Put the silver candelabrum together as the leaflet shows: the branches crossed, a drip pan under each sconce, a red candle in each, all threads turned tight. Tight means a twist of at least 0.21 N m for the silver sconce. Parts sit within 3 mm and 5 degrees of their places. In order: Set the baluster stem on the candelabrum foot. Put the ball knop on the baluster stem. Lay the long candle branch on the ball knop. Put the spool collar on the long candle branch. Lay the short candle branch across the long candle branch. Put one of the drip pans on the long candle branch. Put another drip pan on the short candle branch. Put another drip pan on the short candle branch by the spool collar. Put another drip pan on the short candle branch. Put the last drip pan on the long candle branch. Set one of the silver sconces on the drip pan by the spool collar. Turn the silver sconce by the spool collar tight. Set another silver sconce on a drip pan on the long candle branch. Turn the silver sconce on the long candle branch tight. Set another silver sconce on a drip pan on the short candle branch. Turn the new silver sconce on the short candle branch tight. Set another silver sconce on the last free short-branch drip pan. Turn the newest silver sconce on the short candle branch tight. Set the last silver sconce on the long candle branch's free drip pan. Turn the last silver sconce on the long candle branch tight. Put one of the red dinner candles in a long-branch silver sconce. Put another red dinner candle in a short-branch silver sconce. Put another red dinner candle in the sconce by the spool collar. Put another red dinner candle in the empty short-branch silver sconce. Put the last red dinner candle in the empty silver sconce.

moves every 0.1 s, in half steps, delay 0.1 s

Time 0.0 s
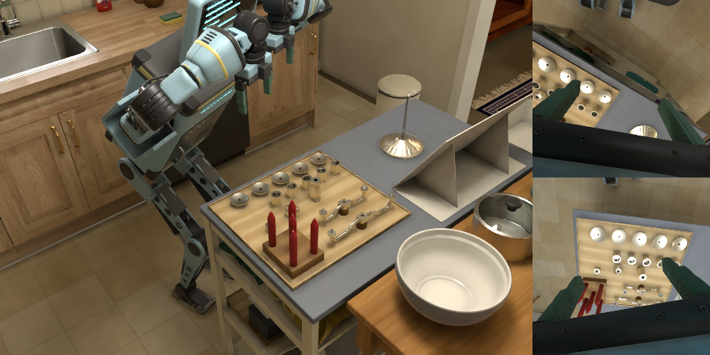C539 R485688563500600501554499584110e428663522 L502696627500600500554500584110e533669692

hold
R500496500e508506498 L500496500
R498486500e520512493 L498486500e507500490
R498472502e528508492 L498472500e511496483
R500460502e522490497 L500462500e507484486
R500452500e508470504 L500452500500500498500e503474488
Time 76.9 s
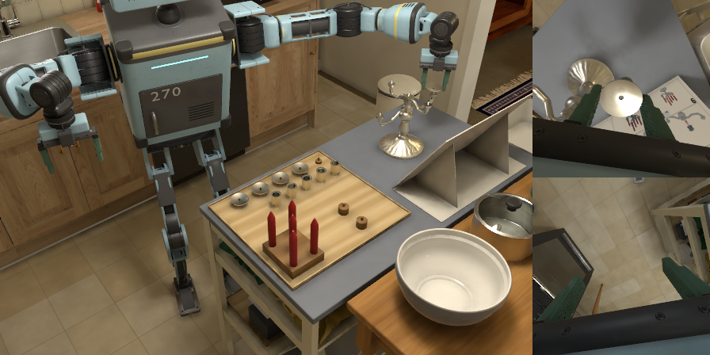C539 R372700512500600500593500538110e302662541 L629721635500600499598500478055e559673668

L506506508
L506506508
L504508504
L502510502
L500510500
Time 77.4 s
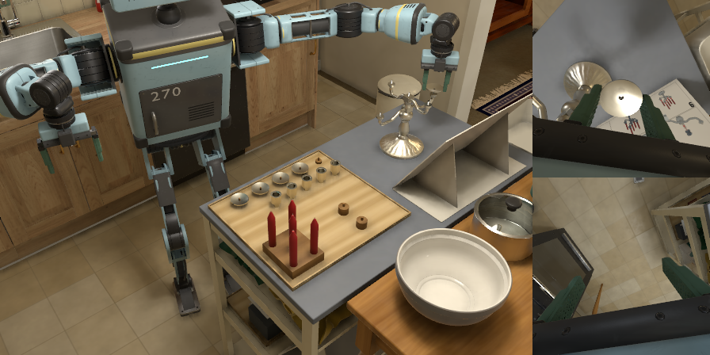C539 R372700512500600500593500538110e302662541 L630724636500600499598500478055e559673667

L500510500
L500512500
L500512500
L500510500
L500506500
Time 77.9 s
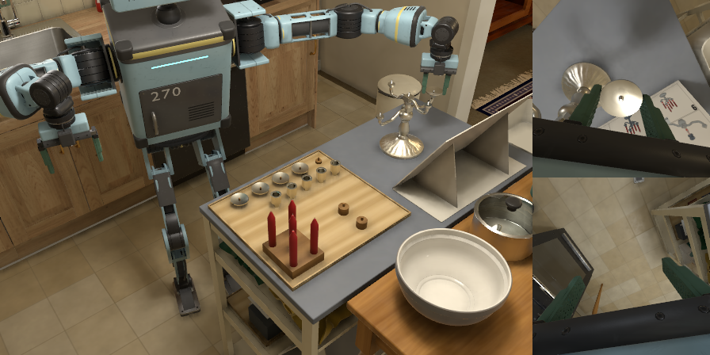C539 R372700512500600500593500538110e302662541 L630727636500600499598500478055e559674667

hold
hold
L498502500500500500515
hold
L500500502
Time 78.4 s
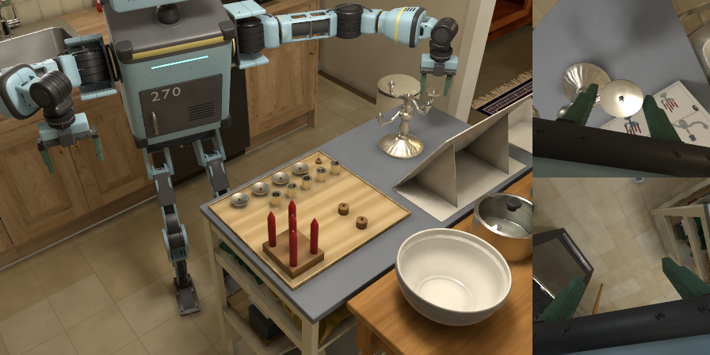C539 R372700512500600500593500538110e302662541 L630727636500600499598500478070e559674668

hold
hold
hold
L498474498
L492446494
L475426487
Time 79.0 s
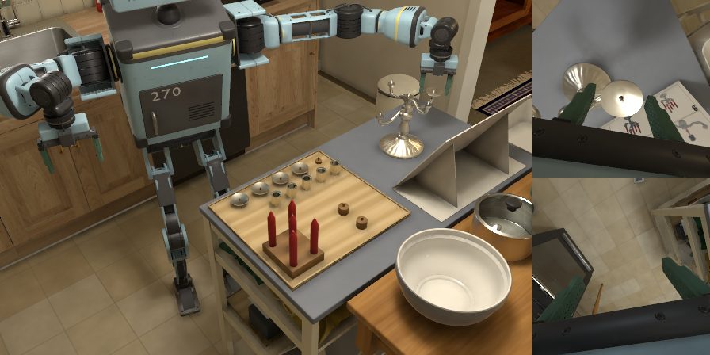C539 R372700512500600500593500538110e302662541 L630723636500600499598500478070e559673668

L457420480
L434434470
L416456461
L403480455e484512543
Re500504496 L399498454e486518535
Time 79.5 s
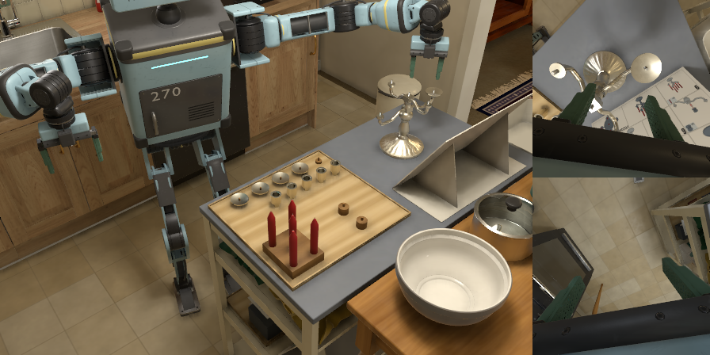C539 R372700512500600500593500538110e302662541 L614707629501600499598499478070e556674678

L399510454e488516529
Re500500498 L397514454e489510523
L397516454e493506516
L397516454e496504508
L399516454e502500500
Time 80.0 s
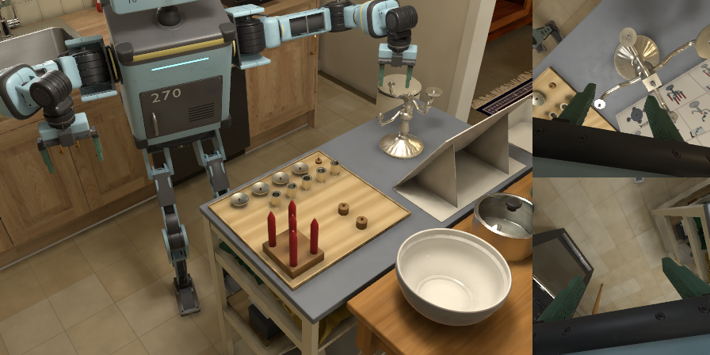C539 R372700512500600500593500538110e302662541 L587709617502600500598498478070e553677684

L397516452e504498496
L397516452e507494488
L397518452e511494479
L397518454
L397516454
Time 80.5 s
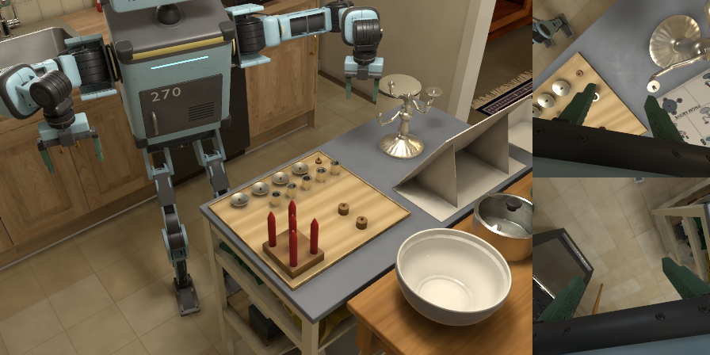C539 R372700512500600500593500538110e302662541 L560713605501600500598499478070e555675679

L399516454
L399520454
L401530456
L405542457e518484429
L418560463e514488433
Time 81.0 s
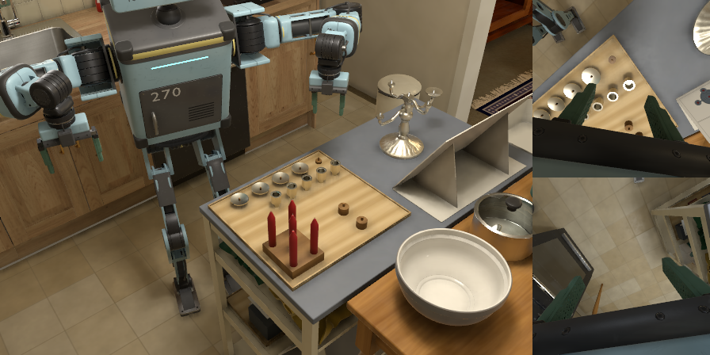C539 R372700512500600500593500538110e302661541 L533719593501600500598499478070e560672663

L430576468e510498433
L445594477e509514443
L459600482e505518450
L473600490
L484594495
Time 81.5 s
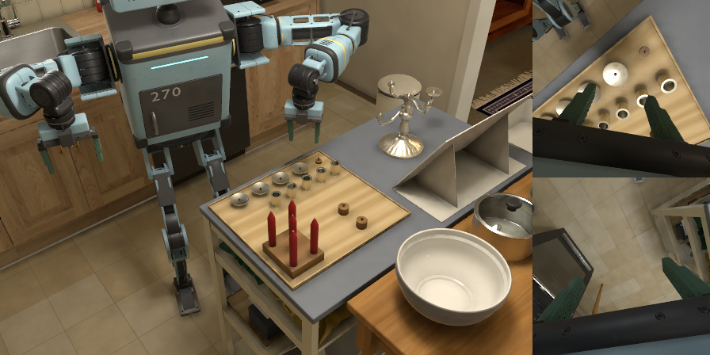C539 R372700512500600500593500538110e302661541 L518742586500600500598500478070e562675647

L492578498
L498556500
L500530500
L500510500
hold
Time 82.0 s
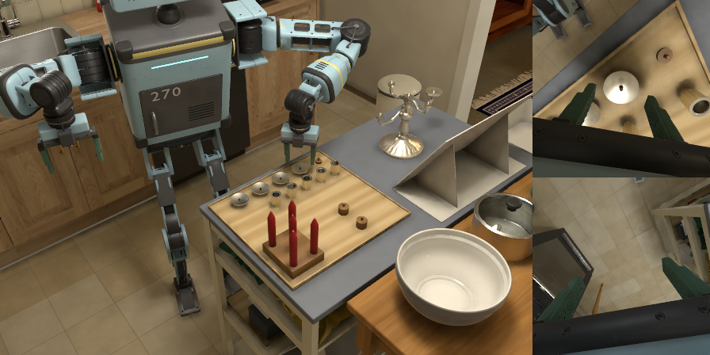C539 R372700512500600500593500538110e302661541 L516757585500600500598500478070e561679644

L500500500
L500502500
L500518500
L500532500
L500534500
L500528500
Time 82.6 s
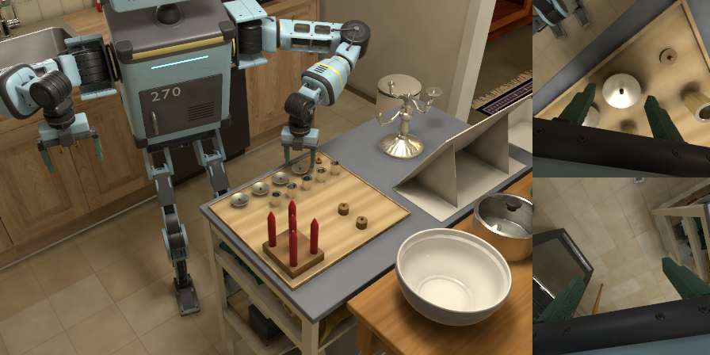C539 R372700512500600500593500538110e302661541 L516761585500600500598500478070e561680643

L500518500
L500506502
hold
L500500500500500500460
L500500500500500500460
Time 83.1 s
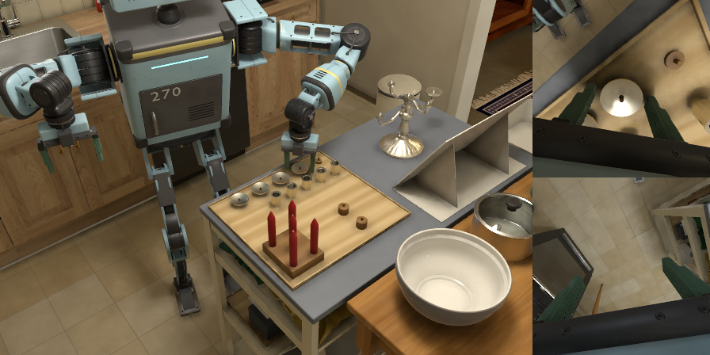C539 R372700512500600500593500538110e302661541 L516764586500600500598500478070e561682642

L500500500500500500460
L500500500500500500490
L500500500500500500490
L500500500500500500490
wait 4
L500484500
L502464500
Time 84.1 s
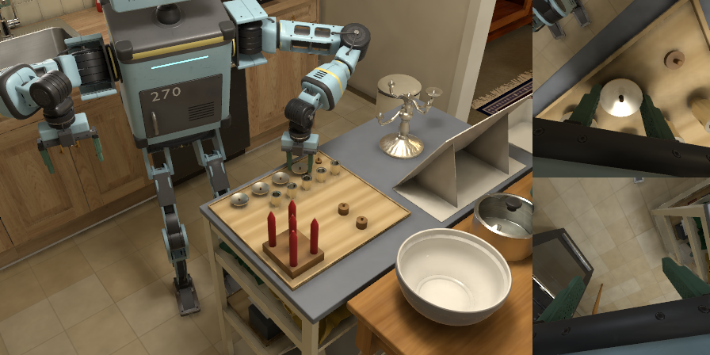C539 R372700512500600500593500538110e302662541 L516763585500600500598500478055e561682643

L514438501
L530418502
L552414507
L573422510
L587432513
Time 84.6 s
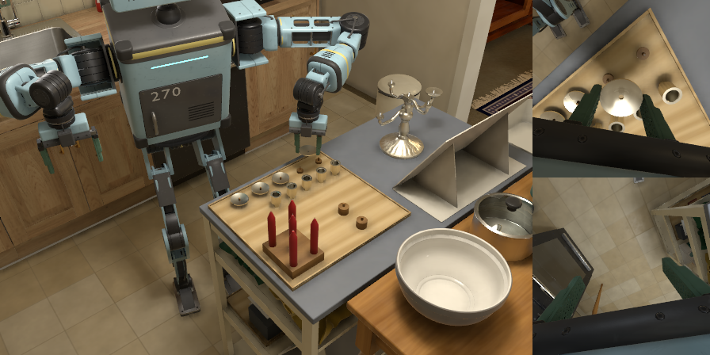C539 R372700512500600500593500538110e302661541 L527743587500600499598500478055e561676655

L593442513
L597446512
L597448512
L599448514
L599450514
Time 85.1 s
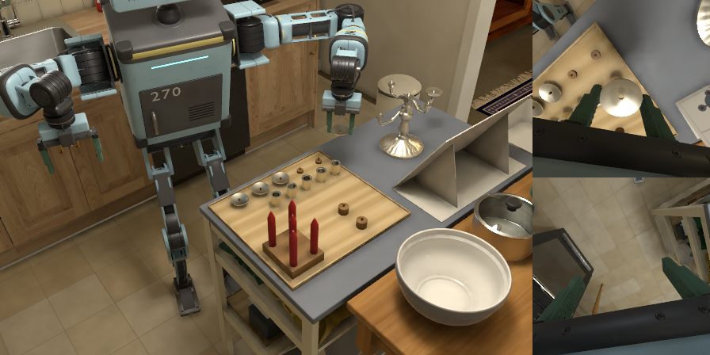C539 R372700512500600500593500538110e302661541 L553728590500600499598500478055e559674668

L597450512
L597448512
L597448512
L599450512
L599450512
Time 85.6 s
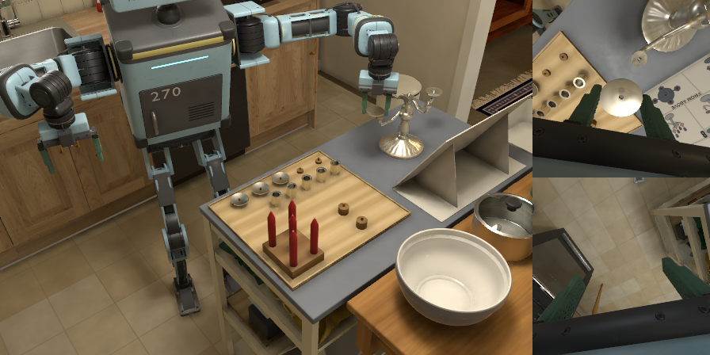C539 R372700512500600500593500538110e302661541 L579715594499600499598501478055e559673668

L599450512e508482469
L599452512e510478461
L599460512502498498500e509476455
L591482513
L579500510
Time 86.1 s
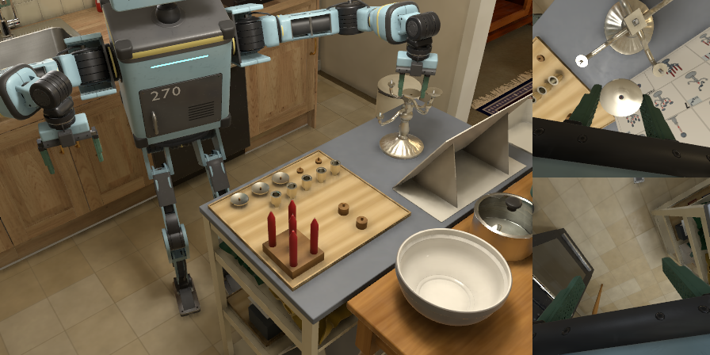C539 R372700512500600500593500538110e302661541 L605704597499600500598501478055e561668657

L554524507
L528536502
L510528499
hold
hold
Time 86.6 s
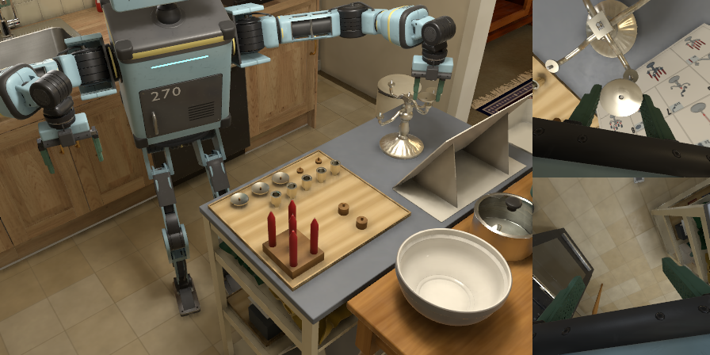C539 R372700512500600500593500538110e302661541 L613709598500600500598500479055e561668654

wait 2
L502502504
L504504506
L506506508
L506506508
L506506508
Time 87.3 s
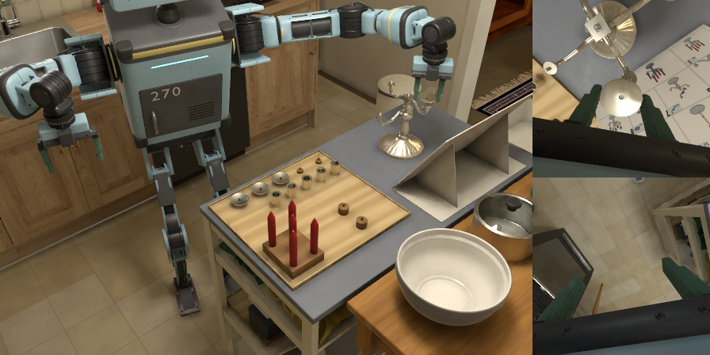C539 R372700512500600500593500538110e302661541 L613710599500600500598500479055e561669654

L506506508
L506504508
L507504510
L507506510
L506506508
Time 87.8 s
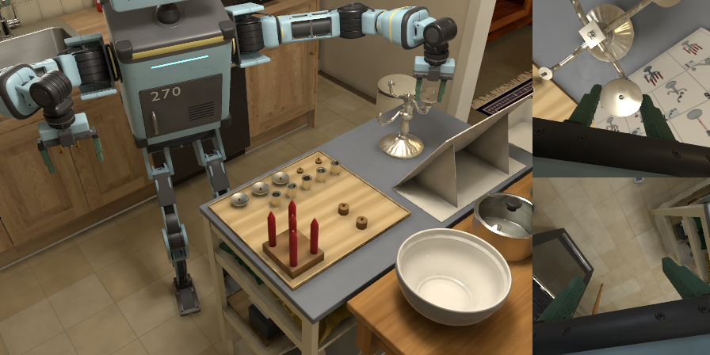C539 R372700512500600500593500538110e302661541 L615712602500600500598500479055e561669655

L504508504
L502510502
L500512500
L500512500
L500510500500500502500
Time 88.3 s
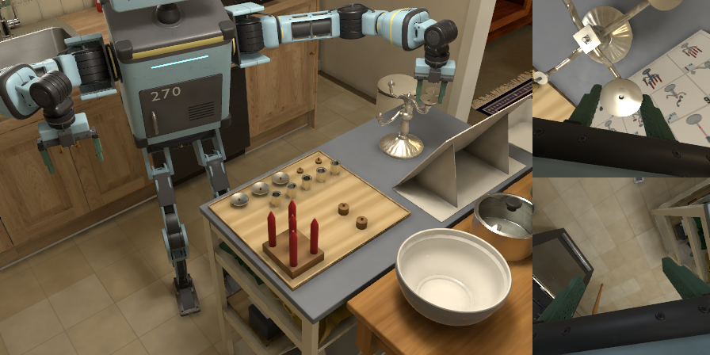C539 R372700512500600500593500538110e302661541 L616714602500600500598500479055e561670656

L500510500
L500510500
L500508500
hold
hold
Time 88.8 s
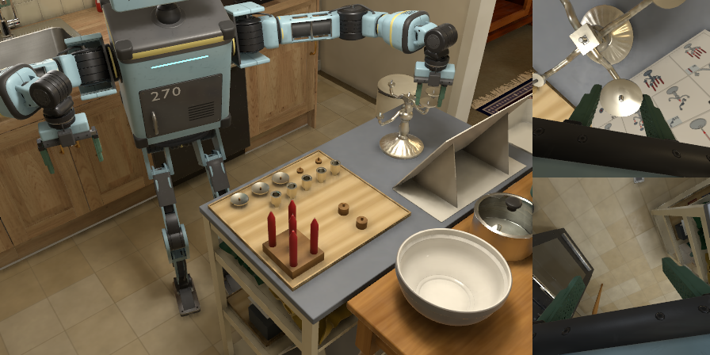C539 R372700512500600500593500538110e302661541 L616717603499600500598501479055e561670655

hold
L500500500500500500515
hold
hold
hold
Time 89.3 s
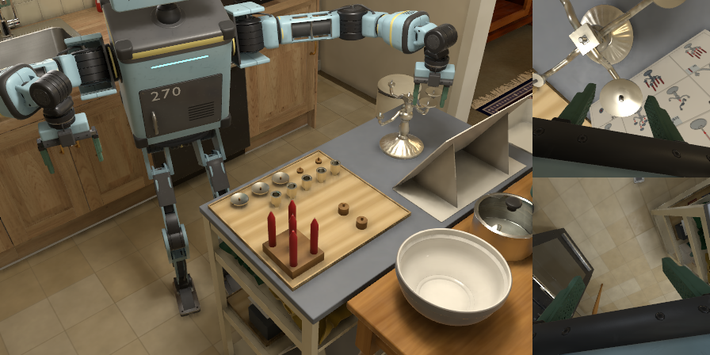C539 R372700512500600500593500538110e302661541 L616717603499600500598501479070e561670655

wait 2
L494474498
L486450495
L461446490
L435460484
L413484479
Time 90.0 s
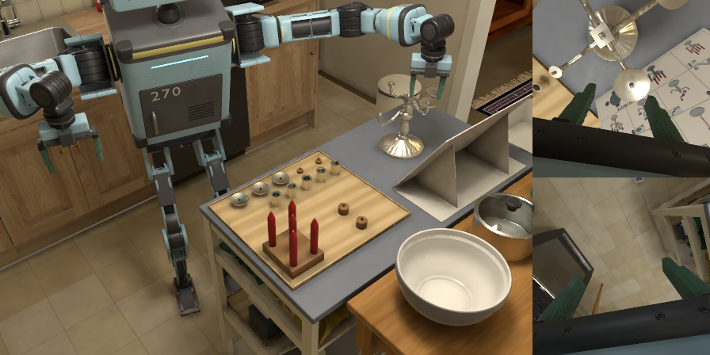C539 R372700512500600500593500538110e302661541 L608707600499600500598501479070e561669659

L400506474
L396526472
L396536472
L396540474
L396540474
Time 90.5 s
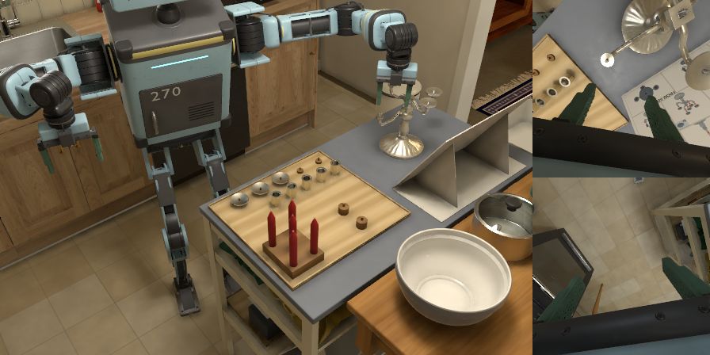C539 R372700512500600500593500538110e302661541 L581713594500600500598500479070e559672666

L396542474
L396542472
L396542472e505498486
L396542472e507496478
L396540474e506498468
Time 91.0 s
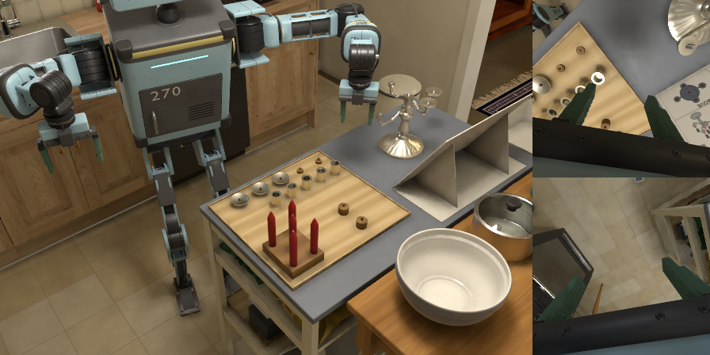C539 R372700512500600500593500538110e302661541 L554723586500600500598500479070e560672663

L396542474e507500456
L396540474e507496446
L398540474498500500500e507496440
L400540474
L400542474
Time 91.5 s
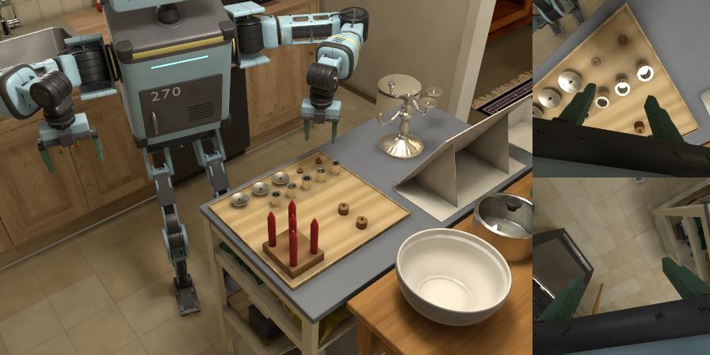C539 R372700512500600500593500538110e302662541 L526735580500600500598500479070e562672648

L400548474
L406554475
L419562481
L433568484e484526427
L459564490
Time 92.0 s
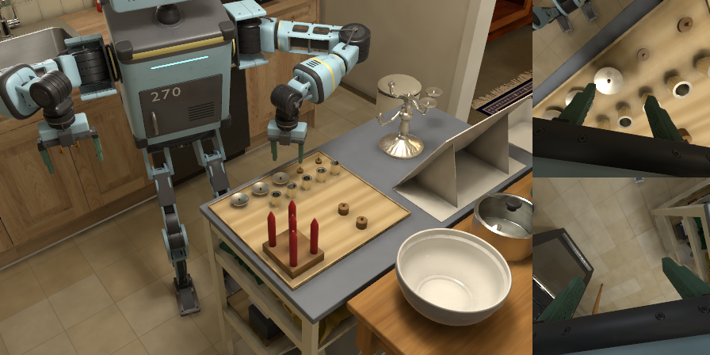C539 R372700512500600500593500538110e302662541 L503750574500600500598500479070e559678625

L480550495
L494528498
hold
L500500500
L500500502500502500500
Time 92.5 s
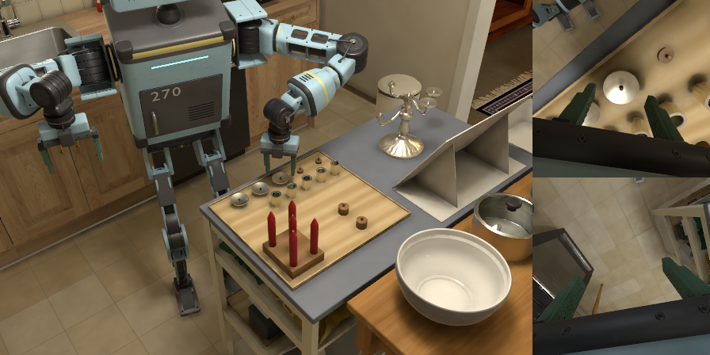C539 R372700512500600500593500538110e302661541 L500757573500600500598500479070e557681621

hold
L500500500
L500502500
L500516500
L500532500
L500536500
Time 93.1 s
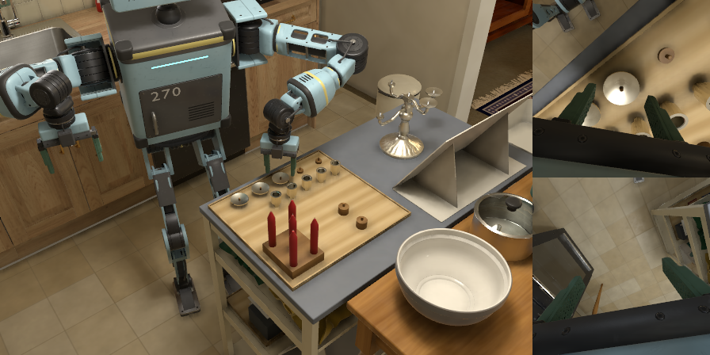C539 R372700512500600500593500538110e302661541 L500759573500600500598500478070e557683621

L500530500
L500518500
hold
hold
L500498500500500500460
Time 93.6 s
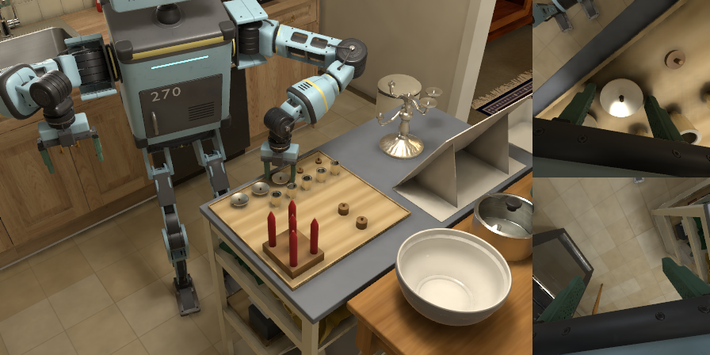C539 R372700512500600500593500538110e302661541 L500765573499600500598500478070e557685620

L500500500500500500460
L500500500500500500460
L500500500500500500490
L500500500500500500490
L500500500500500500490
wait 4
L500484500
L502466502
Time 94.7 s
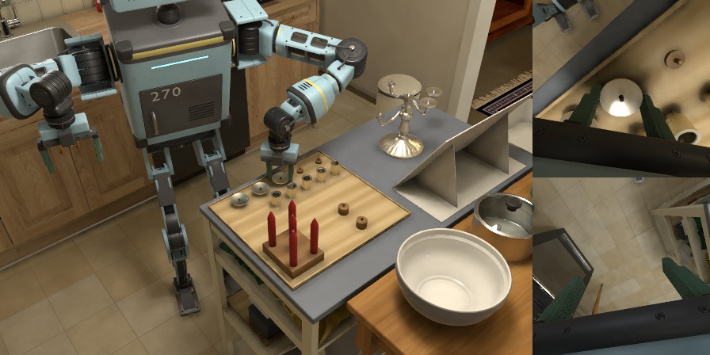C539 R372700512500600500593500538110e302662541 L500764573500600500598500478055e557684620

L518446507
L539434516e517460551
L562432527e518458575
L578438534
L586444537
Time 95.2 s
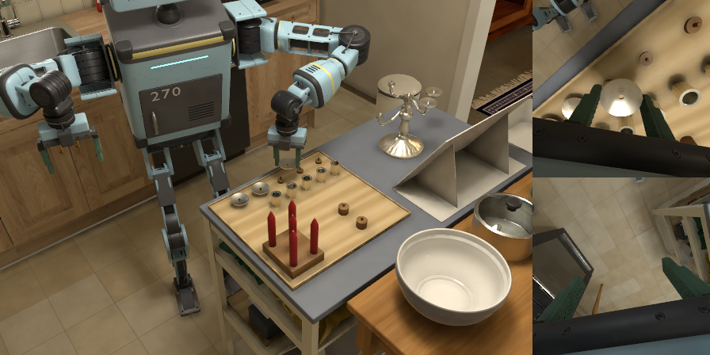C539 R372700512500600500593500538110e302661541 L510749577500600500598500478055e561676637

L588448537
L588452537
L588452537
L590452537
L590452539
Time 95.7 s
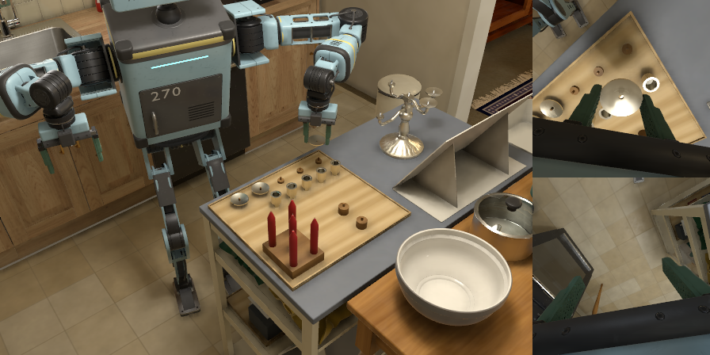C539 R372700512500600500593500538110e302661541 L532736586499600499598500478055e561674658

L590452537
L590452537
L590454537
L590454537
L590452539
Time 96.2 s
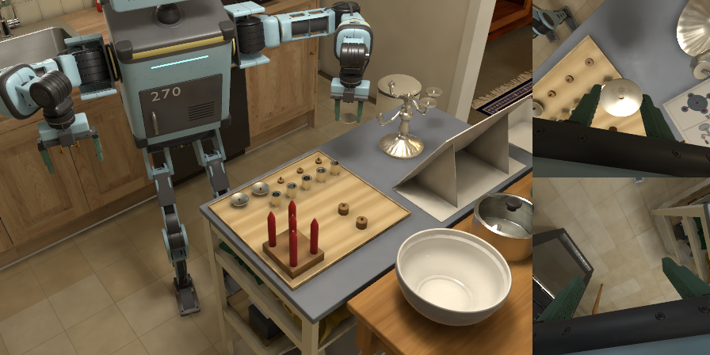C539 R372700512500600500593500538110e302661541 L559722598499600499598501478055e556674675

L590452539
L588454537
L590454537
L592458537
L592466537
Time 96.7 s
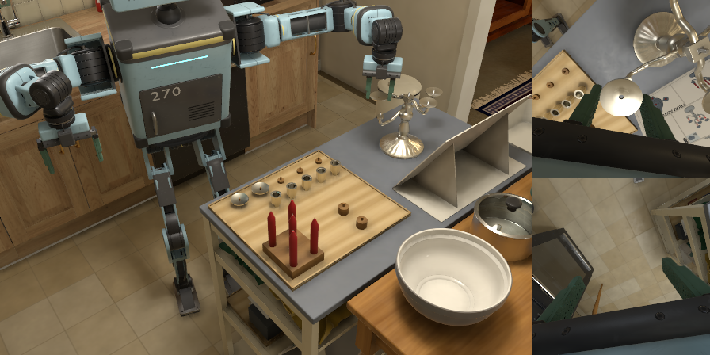C539 R372700512500600500593500538110e302661541 L583709608499600499598501478055e556674677

L584486535
L572506530
L547524517
L525534509
L508526504
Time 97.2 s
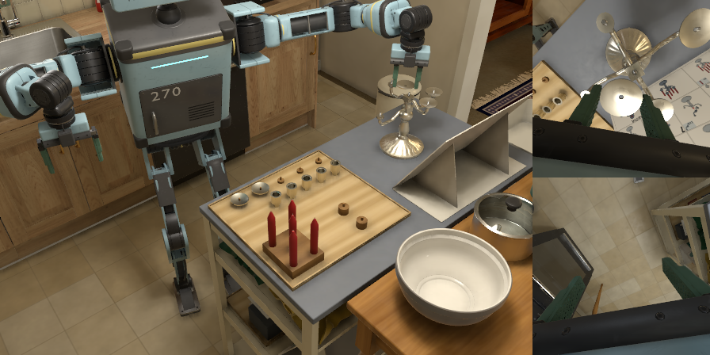C539 R372700512500600500593500538110e302661541 L601709615499600499597501478055e556673676

hold
hold
hold
L502502500
L504504504
L504506508
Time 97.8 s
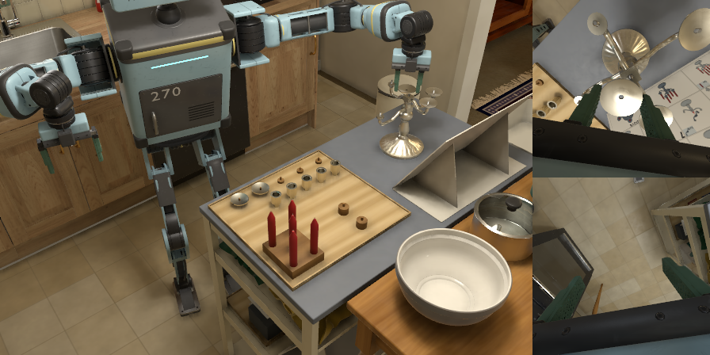C539 R372700512500600500593500538110e302661541 L602712616500600499598500478055e556673676

L507506510
L506504508
L506504508
L506506508
L506506508
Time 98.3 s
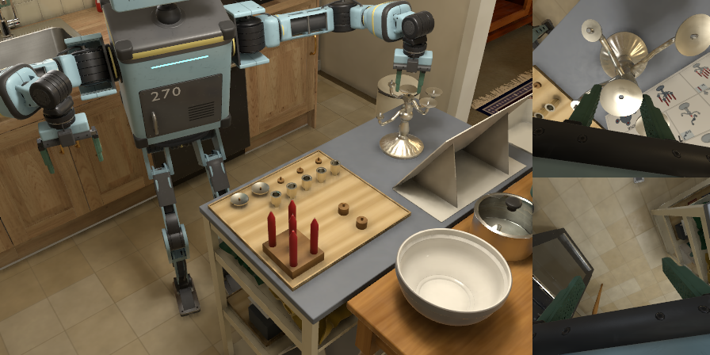C539 R372700512500600500593500538110e302661541 L604713618500600499598500478055e556674677

L506504508
L506504508
L504506508
L502510504
L502510502
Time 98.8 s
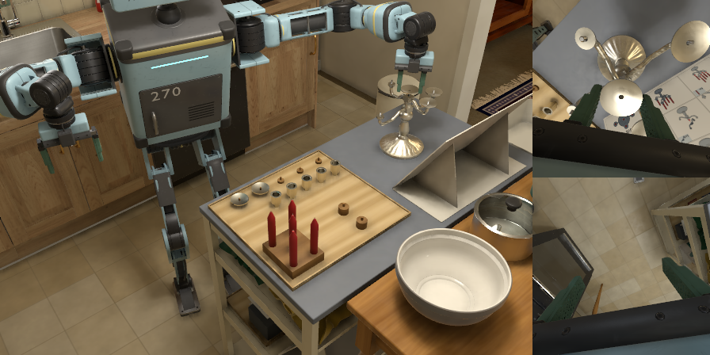C539 R372700512500600500593500538110e302661541 L605715620500600499598500478055e556674678

L500510500
L500512500
L500512500
L500512500
L500510500
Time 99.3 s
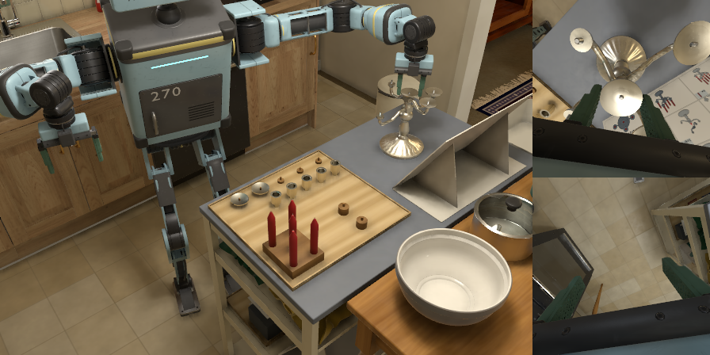C539 R372700512500600500593500538110e302661541 L605718620500600499598500478055e555674678

hold
hold
L500502500502500500515
hold
L500502500500500500500
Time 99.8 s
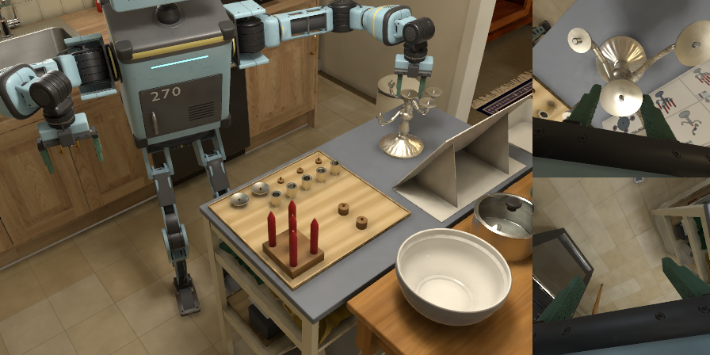C539 R372700512500600500593500538110e302661541 L605719620500600500598500478069e555674678

L500500500
hold
hold
L492478494
L477458489
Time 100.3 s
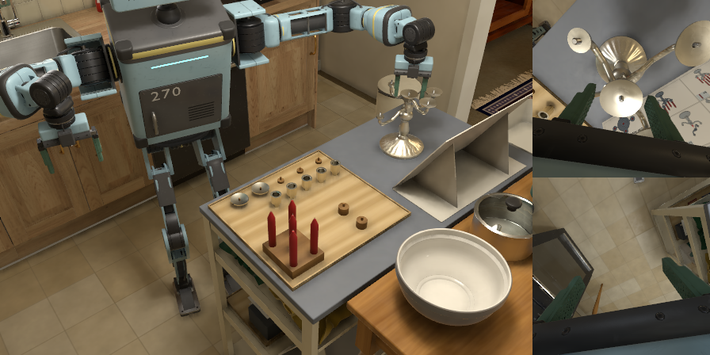C539 R372700512500600500593500538110e302661541 L605717620500600500598500478070e555674678

L450460475
L426476462
L409494455
L403508453
L401518452
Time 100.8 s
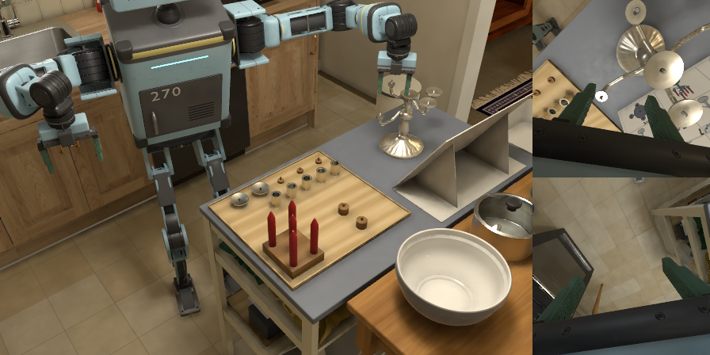C539 R372700512500600500593500538110e302661541 L588712611501600500598499478070e555674679

L401524450
L403528449
L403528451
L403528451
L403526451
